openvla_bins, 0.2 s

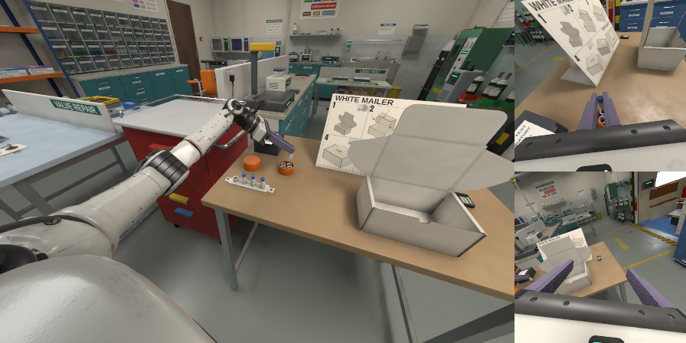R 491 96 35, 44 -17 88, 72 65 -24, 128. L 129 -89 682, 82 44 37, 5 59 -81, 14. Base. Head 35 36. Camera 427, 0 -81 -59

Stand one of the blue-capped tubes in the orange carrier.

128 128 128 128 128 128 255 128 132 132 128 128 128 19 128 128 128 128 128
